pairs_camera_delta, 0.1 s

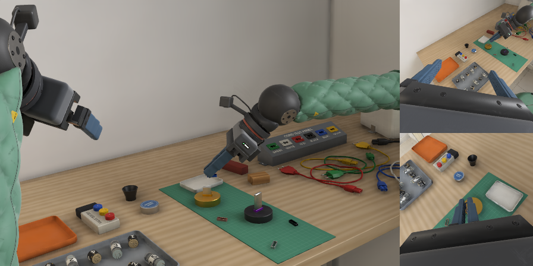R 23 82 1055, -69 68 24, 4 -29 96, 7. L -201 -21 657, 7 26 96, 95 29 -15, 110. Camera 467, -5 -96 -29

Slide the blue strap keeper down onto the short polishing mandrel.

R: position x=-9 y=+9 z=+11 rotation rx=+0.3 ry=+5.4 rz=+1.5 grip=-1 | L: position x=+0 y=+0 z=+0 rotation rx=+0.1 ry=+0.0 rz=+0.1
